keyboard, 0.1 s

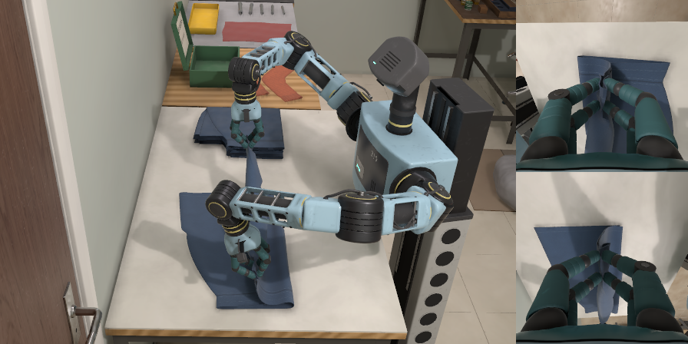R -1 901 1478, 7 100 1, 100 -7 5, 0, tips 18 -9 129, 19 6 128, -19 8 129, -19 -7 129. L 27 1011 1070, 34 94 2, -94 34 -5, 0, tips 19 9 128, 19 -7 129, -19 -9 129, -19 7 128. Base. Camera 1914, 2 56 83, 100 -3 0

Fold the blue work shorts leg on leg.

R> a5 f6 L> a2 f3 l1
